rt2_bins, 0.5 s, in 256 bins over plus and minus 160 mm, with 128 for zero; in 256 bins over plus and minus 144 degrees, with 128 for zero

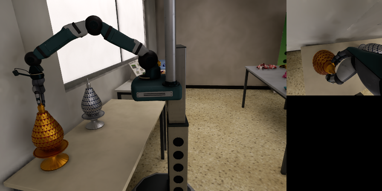R 635 210 368, -28 53 -80, 37 -71 -60, 41, tips 15 19 123, 24 75 125, 7 76 125. Base. Camera -9 1052 677, 10 -94 -31, -99 -8 -6

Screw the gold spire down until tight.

0 130 133 128 128 128 182 142 128 127 128 128 128 128 128 128 128 128 128 128
